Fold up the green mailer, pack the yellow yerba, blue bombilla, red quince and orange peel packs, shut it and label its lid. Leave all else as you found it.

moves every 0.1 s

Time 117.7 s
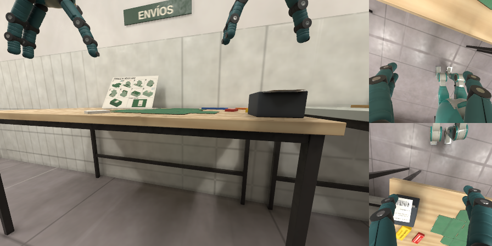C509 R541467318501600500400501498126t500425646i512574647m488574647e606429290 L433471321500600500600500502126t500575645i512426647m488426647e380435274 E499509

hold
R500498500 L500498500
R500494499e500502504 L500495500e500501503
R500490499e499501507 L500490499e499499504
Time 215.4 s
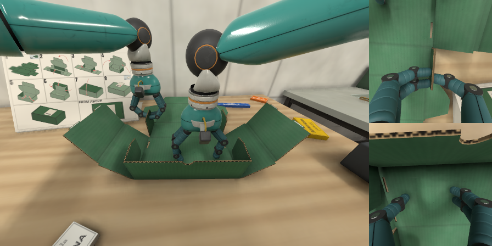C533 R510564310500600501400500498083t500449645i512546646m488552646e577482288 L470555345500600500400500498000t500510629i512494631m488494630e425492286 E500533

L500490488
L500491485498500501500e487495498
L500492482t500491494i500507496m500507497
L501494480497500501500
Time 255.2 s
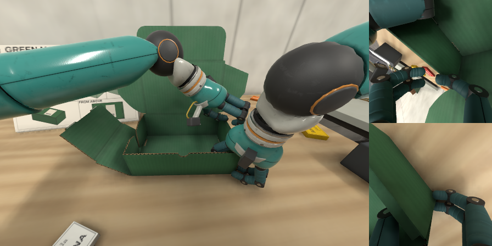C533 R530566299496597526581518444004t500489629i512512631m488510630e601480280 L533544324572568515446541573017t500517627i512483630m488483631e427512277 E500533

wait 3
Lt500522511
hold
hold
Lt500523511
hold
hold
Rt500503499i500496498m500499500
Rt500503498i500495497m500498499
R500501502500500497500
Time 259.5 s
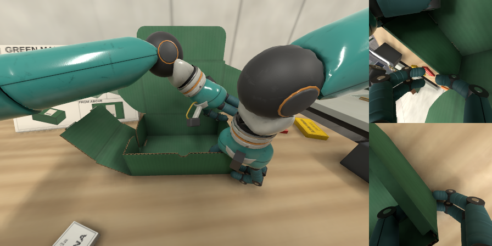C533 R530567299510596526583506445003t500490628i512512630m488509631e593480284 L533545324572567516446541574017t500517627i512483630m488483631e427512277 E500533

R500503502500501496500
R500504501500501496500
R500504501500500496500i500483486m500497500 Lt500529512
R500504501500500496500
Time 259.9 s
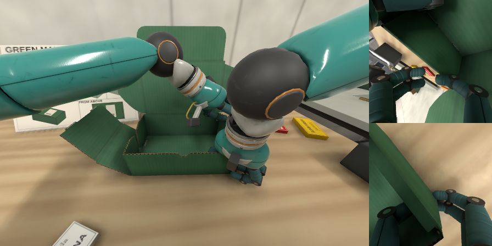C533 R530567300515595526583502444003t500490628i512512630m488509631e589481285 L533545324572567516446541574017t500517627i512483630m488483631e427512277 E500533

hold
hold
hold
Rt500511492i500485488m500499502 L496516498
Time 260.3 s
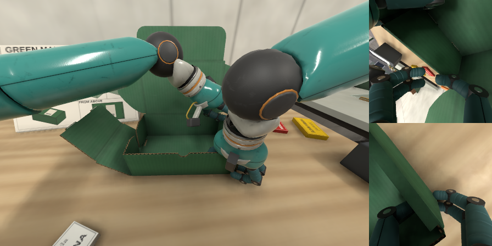C533 R530567300517595526583500445003t500490628i512512630m488509631e588481286 L533545324572567516446541574017t500517627i512483630m488483631e427512277 E500533

R500504501500501500500t500509493i500487490m500499501 L498503498
R500503501500500506500t500508494i500489492m500500501 L498497500
R501502501499500511500t500507495i500490493 L497493502
R501501501499500514500t500506496i500490495 L493488501497499502500t500516505
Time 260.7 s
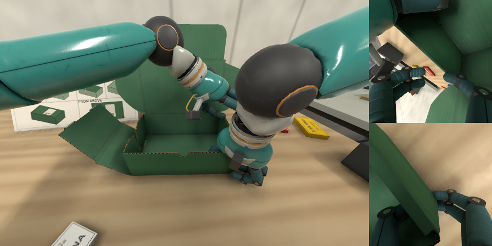C533 R530566299508596525583508444003t500490627i512512629m488510632e593480283 L532541323571569514445542572038t500538637i512483630m488483631e426510278 E500533

R501500501500500514500i500491496 L494481496496500503500t500494499
R500500501500500509500i500492496 L495486496t500478493
Rt500505498i500494499m500497497 L498498498498500501500t500478492
Rt500503499i500496499m500499497 Lt500485493
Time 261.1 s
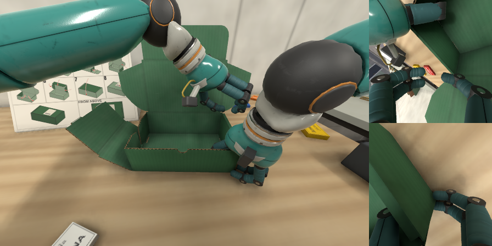C533 R530566300496597525581518445003t500490628i512512629m488509632e600480279 L530535321568572512443542571028t500528635i512483630m488483631e425506280 E500533

Rm500501499 L500503500
Rt500503498i500495498m500502501
Ri500496499m500499499
R501504498t500501499i500497500m500500499
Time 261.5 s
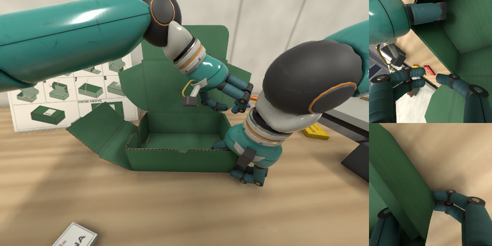C533 R530566300496597525581518444003t500490629i512512630m488509630e600480279 L530535321568572512443543570018t500518629i512483630m488483631e425506280 E500533

R501505497 L500504498
R501504497
L500504499
Rt500502499i500497499
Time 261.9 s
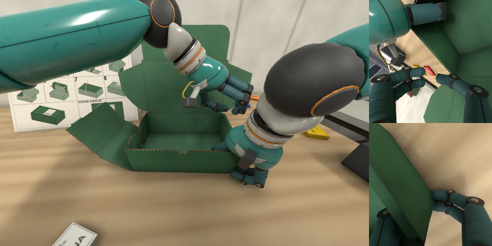C533 R530566299496597525581518444004t500489629i512511631m488509629e601480279 L530536321568572511443543570018t500518629i512483630m488483631e425506280 E500533

Rt500503498i500497498m500499500
Rt500504498i500496498
R500504498t500507495i500493496m500496498
R500506498t500511493i500490494m500493497
Rt500513492i500488493m500493496
R500506498t500513492i500488493m500494498
hold
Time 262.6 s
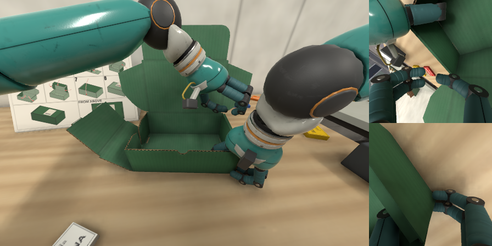C533 R530567299496597526581518445002t500489628i512511630m488507629e601481279 L530536321568572511443543570018t500518629i512483630m488483631e425506279 E500533

R500507498m500495498
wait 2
L478496499500504506500t500507500i500493500m500492500
Rt500513491i500487492m500496499 L456491497500508513500t500516502i500484501m500484501
R500506498 L447489496500509515500t500518507i500482508m500481508
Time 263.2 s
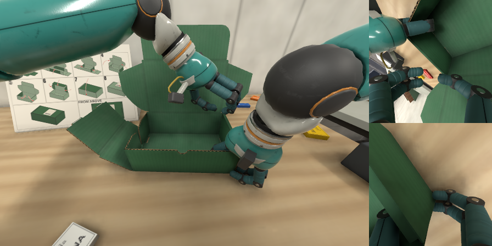C533 R530567299495597526581518445002t500490628i512511630m488507629e600480279 L523535320564576509443539573025t500522629i512480630m488480631e420502280 E500533

L448490496500509516500t500514508
Rm500497500 L448489496500510516500i500491507m500491507
L448489495500511516500m500496503
L447490493502514514500
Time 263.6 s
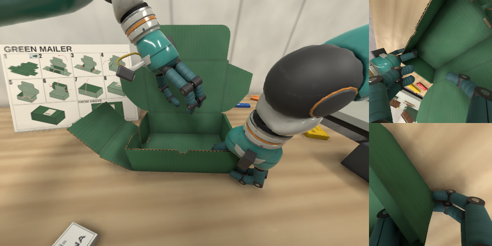C533 R530567299495597525581518445002t500490628i512511630m488507629e600480279 L498530318543590501447524581060t500539638i512462640m488461640e409492281 E500533

L448491490503518513500
Rt500513490i500486491m500498501 L449491487505521512500
L449492486506522512500t500501501
L448492485506523512500
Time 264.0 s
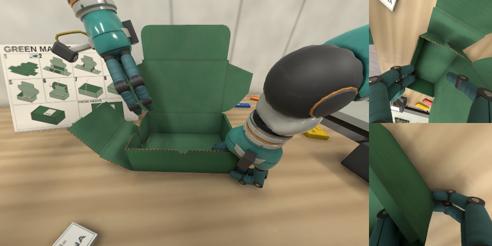C533 R530567299495597525581518445002t500490628i512511630m488507629e601480279 L478527313528596499467511594060t500539638i512461640m488461640e396484276 E500533

L449493485505523511500
Rm500499502 L451499482504518507500
L452505479502513504500
L452510481501509502500e466489465
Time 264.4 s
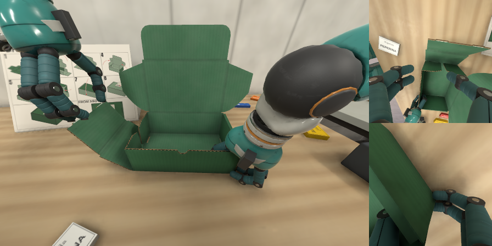C533 R530567299495597525581518445002t500490628i512512629m488507629e601481279 L453526304514599500497500600062t500540639i512461640m488461640e382478265 E500533

R501505498 L454515486500506502500e470489465
L461525492500503503500
L471534498
Rt500513490i500485490m500500502 L483545500
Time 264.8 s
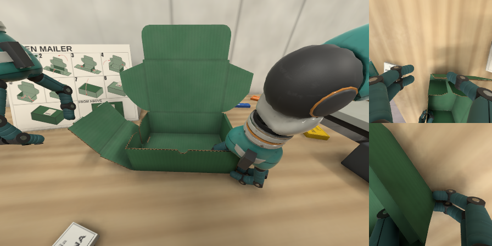C533 R530567299495597525581518445002t500490628i512512629m488507630e601480279 L436536300511599500503500600061t500540639i512461640m488461640e372477252 E500533

R500506498 L492547501
L498531500500500501500
hold
R501506498
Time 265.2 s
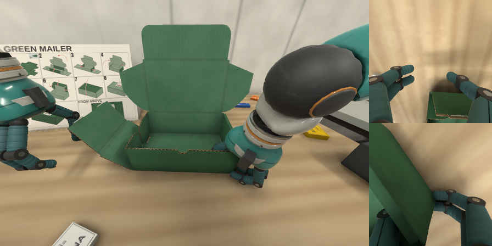C533 R530567299495597525581518445002t500490628i512512629m488508630e600481279 L433549300511599500503500600061t500540639i512461640m488461640e372483251 E500533

L500500500
hold
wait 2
L501498501
hold
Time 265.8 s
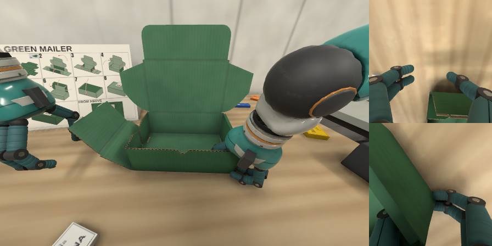C533 R530567299495597525581518445003t500490628i512512629m488508630e601481279 L433549300510599500503500600061t500540639i512461640m488461640e372483251 E500533

L500499501
hold
hold
L517495501500502496500
L534490502500505492500
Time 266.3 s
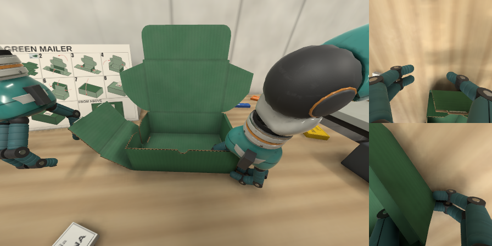C533 R530567299496597525581518445003t500490628i512512629m488508630e601481279 L436548301513599500504500600061t500540639i512461640m488461640e373483252 E500533

L538484501501508489500
L536480500502510487500
L535481500502510488500
R501505498 L536485500502509490500
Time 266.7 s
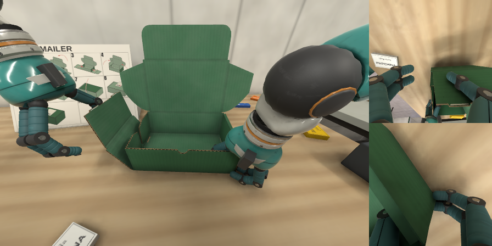C533 R530567299496597525581518445003t500490628i512512629m488508631e601481279 L453540301529596499517496599061t500540639i512461640m488461640e376485256 E500533

L535492500503509492500
R501506498 L533497500503508494500t500501500
Rt500513490i500485489m500500502 L531501499502505497500
L529504499
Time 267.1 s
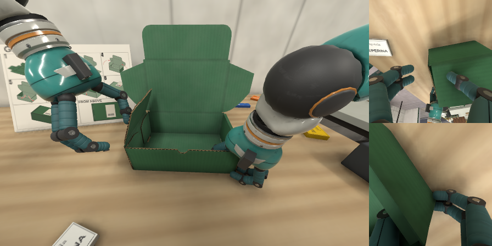C533 R530567299495597525581518445003t500490628i512512629m488508631e601481279 L466538301537593499526491596062t500540639i512461640m488461640e383489262 E500533

L524506499500500501500
R501505498 L519509500500500504500t500501500
L513513500502502509500
R501506498 L508515500505504512500t500501500
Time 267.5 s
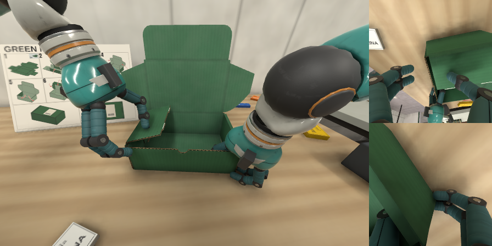C533 R530567299495597525581518445003t500490627i512512628m488509632e601481279 L476541301531595500529491595061t500540639i512461640m488461640e390492269 E500533

L502513501507508511500
L498511502507513509500
L496509503506514508500
L495508503506514508500
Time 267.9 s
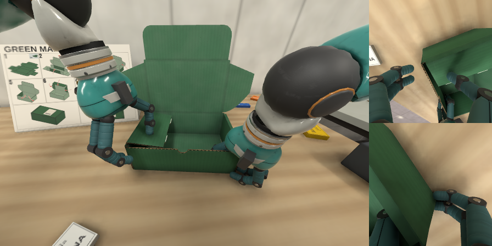C533 R530567299495597525581518445003t500490627i512512628m488509632e600481279 L475546301518598506545486588062t500540638i512461640m488461640e395492272 E500533

L495507503505515509500
L496506504505516510500
L496506504505516511500
L496506504504515511500
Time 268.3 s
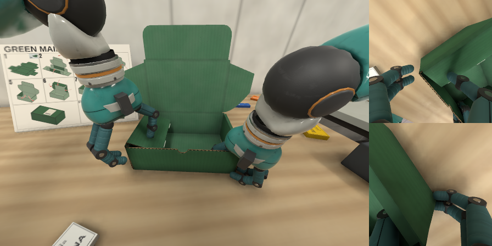C533 R530567299495597525581518445003t500490627i512512628m488509632e600481279 L473548303505599512566487574062t500540639i512461640m488461640e398490275 E500533

L500506506502509507500
L504506508t500501501
L506506510
L506505510500500500500
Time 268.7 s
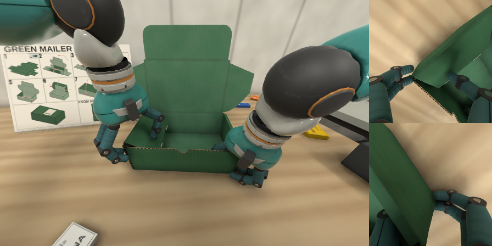C533 R530567299495597525581518445003t500490627i512512628m488509632e600481279 L474551306500599514573490568063t500541639i512461640m488461640e402490278 E500533

L504503506
Lt500499500
hold
hold
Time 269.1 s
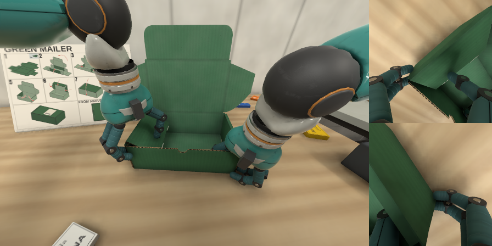C533 R530567299495597525581518444003t500490627i512512628m488508632e600481279 L475551307500599514573490568064t500541639i512460640m488460640e403490278 E500533

Lt500495495
L501501501t500494493
L501503501
L500506500501500500500
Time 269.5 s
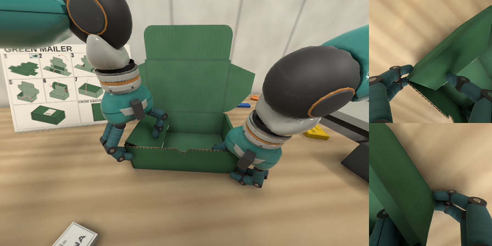C533 R530567299495597525581518444003t500490627i512512628m488508632e600481279 L475552308500599514573490568060t500537634i512459640m488460640e403490278 E500533

L499508500
L499509500502500500500t500498499
Rm500498500 L499509500t500495503i500507499m500507499
L500509499502500499500t500491503i500512498m500512498
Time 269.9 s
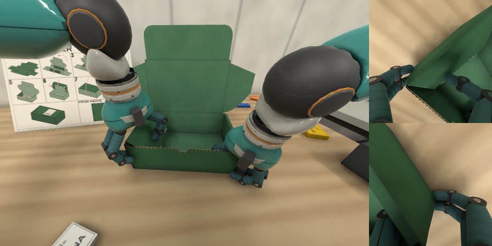C533 R530567299495597525581518444003t500490627i512512628m488508632e600481279 L475555307500599516573489567056t500535633i512461640m488461640e403492278 E500533

L500508500t500494504i500508499m500508499
L499506500502500500500t500494500i500506498m500507498
L500505501t500496498
L500506500502500500500t500495497i500505498m500505498
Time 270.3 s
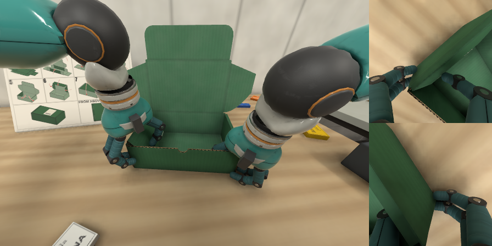C533 R530567299495597525581518444003t500490627i512512628m488508632e600481279 L474557307500598519573487567044t500529635i512468638m488468638e402493277 E500533

L500506500t500495497
L500506500502500499500t500495497i500505498m500504498
L500506500502500499500t500496497i500505498m500504498
L500506500502500500500t500490492i500513491m500513491
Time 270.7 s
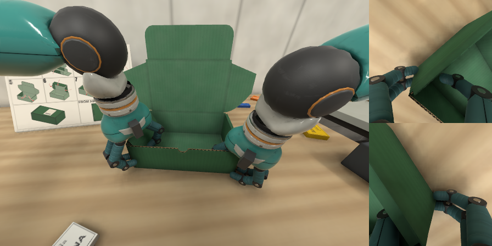C533 R530567299495597525581518444003t500490627i512512628m488508632e601481279 L474559307501598522573485566037t500525631i512471635m488471636e401494276 E500533

L501505500502499500500t500490492
L501504500502499499500i500510494m500510494
L502503500502500499500t500491496i500511496m500510496
L502503499502500499500i500510497m500510497
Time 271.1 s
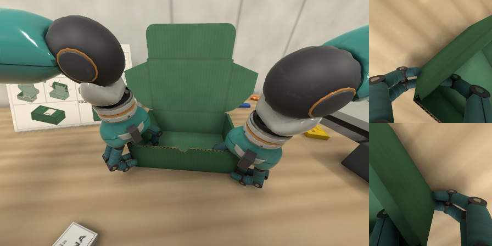C533 R530567299496597525581518444003t500490627i512513628m488508632e601481279 L473560307500597524573483566026t500519626i512476631m488476631e401495275 E500533

L502504499502500499500t500492496
L502505499502500499500i500510497m500510497
L502506499t500492495
L503506500i500509498m500508498
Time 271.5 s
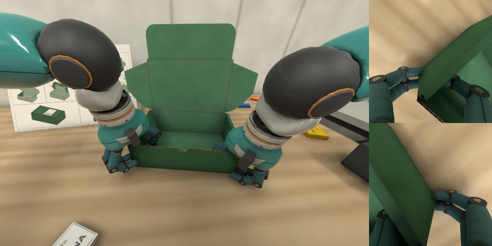C533 R530567299496597525581518444003t500490627i512513628m488508632e601481279 L472561306501596527573481565021t500517625i512478630m488479630e400496274 E500533

Li500508499m500507499
L503506500
L503507500
hold
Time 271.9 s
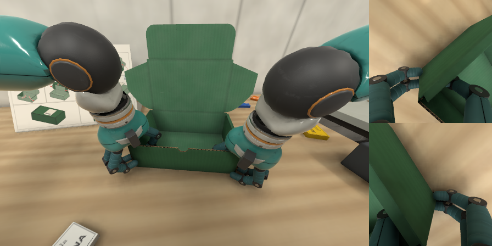C533 R530567299496597525581518444003t500490627i512513628m488508632e601481279 L472562306501596527573481565019t500515624i512479630m488480629e400496274 E500533

L503506500
L502506500
hold
Lm500504500
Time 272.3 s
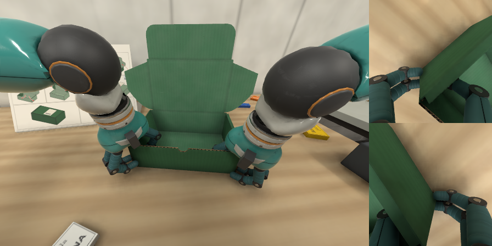C533 R530567299496597525581518444003t500490627i512513628m488508632e601481279 L472562306501596527573481565018t500515624i512479630m488481629e400496274 E500533

hold
Lt500494497
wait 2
R501502498t500506496i500491496m500499500 L503505500500505499500t500496498i500505500m500502501
R501500498t500500499i500499500m500499500 L503505500500510499500t500498498i500503500m500501501
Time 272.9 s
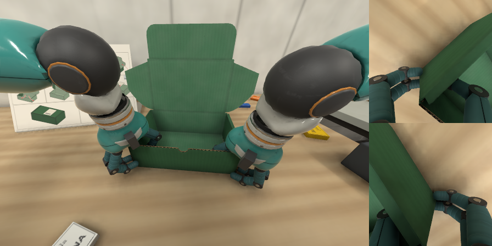C533 R530567299496597524581518444003t500490627i512512628m488508632e601481279 L472562306502596527577481561017t500514623i512479630m488481630e399496274 E500533

R500500500501500500500t500498500i500501500m500502500 L502504501500512499500t500499500i500503500m500500501
R500498500t500497500i500503500m500503500 L501503501500511499500t500500501m500499501
R500488500t500496500i500504500m500505500 L501502501500507500500t500497501i500508499m500503500
R500478501t500495501i500505501m500509499 L500502500500503500500t500498502i500506500m500506497
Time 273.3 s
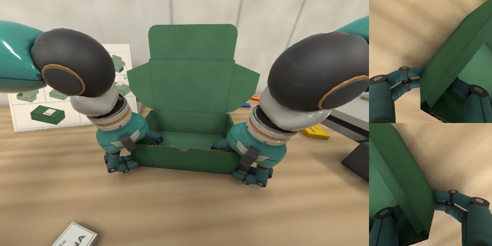C533 R530563299495597525581518444010t500487627i512515628m488512632e601479279 L473563306506596526584481551016t500514624i512479631m488481631e398494274 E500533

R500474501t500495501i500503501 Li500506500m500506497
R500474499t500496502i500500502m500505499 Lt500497500m500505497
R500474500m500501499 Li500505499
R500474500i500499501 Lt500496499m500504498
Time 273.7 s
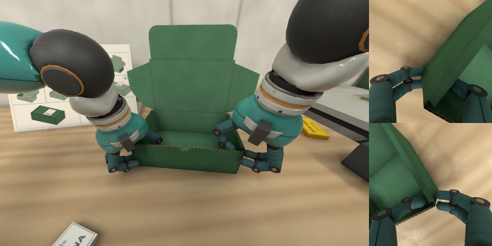C533 R530551299495597526581519444018t500482629i512517630m488518631e603471279 L473563306506596527584481550014t500514626i512481632m488484629e398494273 E500533

R500474500 Lm500504498
R500476500 Li500505499m500504498
R500485500
Lm500504498
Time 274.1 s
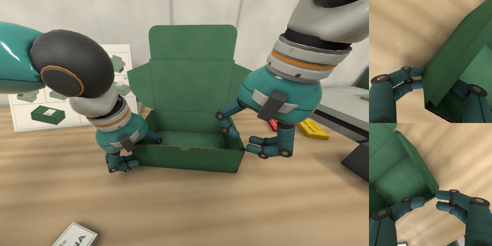C533 R530543298496597526581519444018t500482629i512517630m488517631e604465279 L473563306506596527584481550013t500513626i512482632m488485629e398494273 E500533

Lm500504498
hold
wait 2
R500500501
R500499502
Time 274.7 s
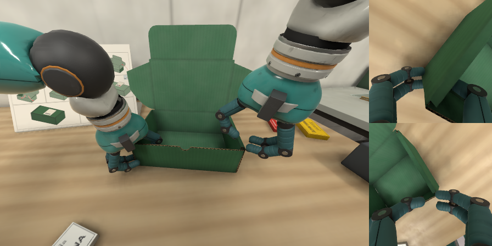C533 R530543299496597525581518444018t500482629i512517630m488517631e604465279 L473563306506596526584481550012t500513626i512482632m488486628e398494273 E500533

hold
hold
hold
R494497506498511504500
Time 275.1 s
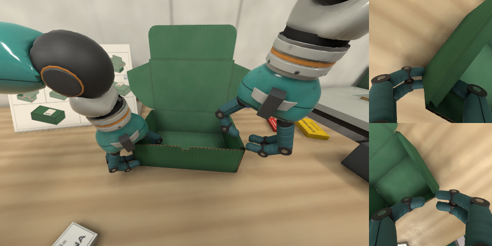C533 R530542299495597525580519442018t500482629i512517630m488517631e604465279 L473563306506596526584481550012t500513626i512482632m488486628e398494273 E500533

R488494513495522509500
R485493515494526511500 Lt500496498m500505497
R486493515494527511500
R486493514494527511500
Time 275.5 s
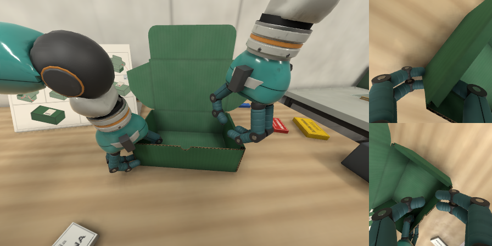C533 R524539306489597520547523415018t500482629i512517630m488517631e602466280 L473563306506596526584481550011t500513626i512483632m488487628e398494273 E500533

R486493514494526511500
R486493514495526511500
R486493514495526511500
R484494514494525511500
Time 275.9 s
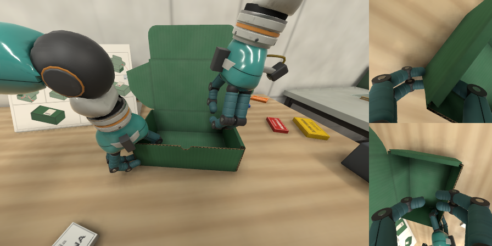C533 R517536312480596518507520402018t500482629i512517630m488517631e600469281 L473563306506596526584481550010t500513626i512483632m488487627e398494273 E500533

R481495515493525512500
R472497514491523515500
R464500514490520518500
R461502514490519519500e485518505
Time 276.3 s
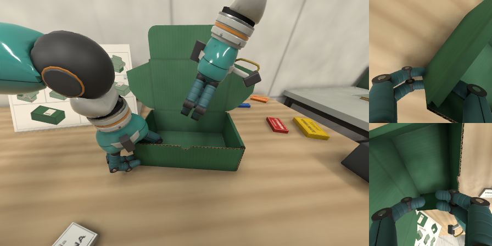C533 R503535318463592514471503404018t500482629i512517630m488517631e595475283 L473563306506596526584481551010t500513626i512483631m488488627e398494273 E500533

R461502513490519519500
R461501513490520519500
R461502513490520519500 Lt500495498i500504500m500503499
R461502513490519519500
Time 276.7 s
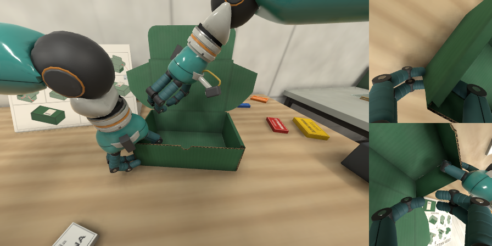C533 R486536324443581515447477419018t500482629i512517630m488517631e588484284 L473563306506596526584481551010t500512626i512483632m488488627e398494273 E500533

R461504513490518518500
R460510511493515514500 Li500504499
R461515508496510510500
R475511503498505505500
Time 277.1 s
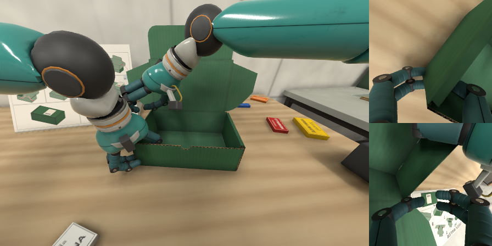C533 R469540328432571519438459433018t500482629i512517630m488517631e577495285 L473563306506596526584481551009t500512627i512484632m488488628e398494273 E500533

Lt500495498i500505499m500504499
hold
R501501500
hold
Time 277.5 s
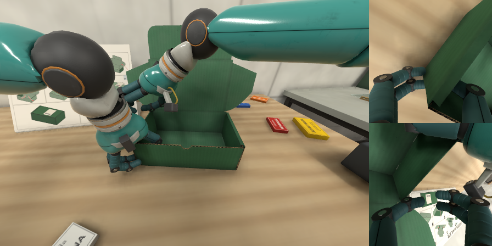C533 R468540328432571520438459433018t500482629i512517630m488517631e575496285 L473563306506596526584481551008t500511627i512484632m488489628e398494273 E500533

hold
R500501501500498500500
R500501502500497500500
hold
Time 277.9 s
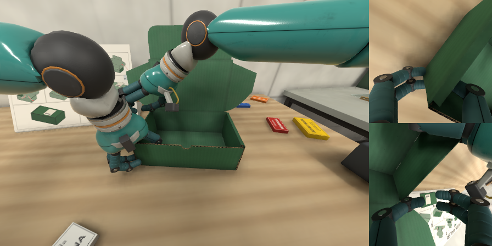C533 R468540328431571518440459432018t500482629i512517630m488517631e575496285 L473563306506596526584481551007t500511627i512484632m488489628e398494273 E500533

hold
hold
R500501500
R500504500
R500506500
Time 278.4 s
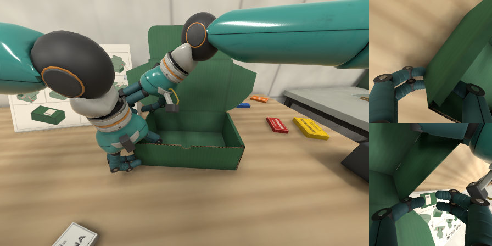C533 R468541328431571518440459432018t500482629i512517630m488517631e575496285 L473563306506596526584481551007t500511627i512484632m488489628e398494273 E500533

R500506500
R500506500
R500506500
R500506500
